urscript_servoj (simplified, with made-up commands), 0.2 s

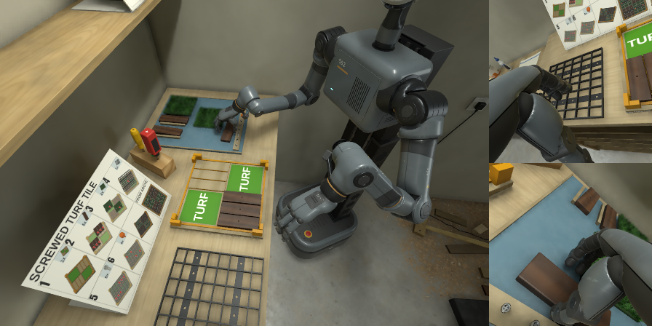R joints -7 14 -11 116 -12 -79 43, 496 -301 896, 0 0 -100, 87 -48 0, 57, tips 17 10 124, 27 83 125, 6 83 125, -13 40 67. L joints 7 37 6 134 34 -100 23, 495 322 1093, 0 0 -100, -100 0 0, 96, tips 17 13 122, 29 -106 123, 6 -107 125, -18 -107 121. Torso joints 734. Base. Camera 753 559 1726, -24 -59 -77, -93 38 0
right: servoj([-0.1138, 0.2496, -0.1944, 2.0299, -0.2054, -1.3846, 0.7424])
right: rq_move(105)
right: set_thumb([0.017, 0.010, 0.124])
right: set_index([0.027, 0.083, 0.125])
right: set_middle([0.006, 0.083, 0.125])
right: set_ring([-0.013, 0.040, 0.067])
left: servoj([0.1269, 0.6403, 0.1076, 2.3393, 0.5941, -1.7435, 0.3943])
left: rq_move(0)
left: set_thumb([0.017, 0.013, 0.122])
left: set_index([0.029, -0.106, 0.123])
left: set_middle([0.006, -0.107, 0.125])
left: set_ring([-0.018, -0.107, 0.121])
set_torso([0.734])
set_base([0.000, 0.000, 0.0000])

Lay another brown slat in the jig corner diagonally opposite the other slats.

right: servoj([-0.0979, 0.2526, -0.1865, 2.0118, -0.1973, -1.3798, 0.7393])
right: rq_move(106)
right: set_thumb([0.018, 0.011, 0.124])
right: set_middle([0.006, 0.082, 0.125])
right: set_ring([-0.013, 0.040, 0.066])
set_base([0.000, 0.000, 0.0002])
